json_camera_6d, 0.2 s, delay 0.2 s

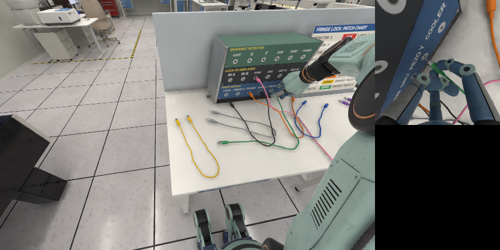R 428 -148 610, -9 20 98, 17 97 -19, 18, tips 0 29 108, 12 0 143, -9 -3 141. Base. Head -9 49. Camera 1276, 0 -66 -75
{"arm": {"position": [0.428, -0.148, 0.610], "rotation": [0.982, -0.149, 0.118, 0.169, 0.968, -0.187], "gripper": 0.018, "thumb": [0.000, 0.029, 0.108], "index": [0.012, 0.000, 0.143], "middle": [-0.009, -0.003, 0.141]}, "base": [0.000, 0.000, 0.000], "head": [-0.150, 0.851]}

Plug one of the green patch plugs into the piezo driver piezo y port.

{"arm": {"position": [0.427, -0.155, 0.615], "rotation": [0.982, -0.148, 0.118, 0.169, 0.968, -0.187], "gripper": 0.015, "thumb": [0.000, 0.029, 0.109], "index": [-0.008, -0.003, 0.132], "middle": [0.009, -0.001, 0.132]}, "base": [0.000, 0.000, 0.000], "head": [-0.153, 0.851]}
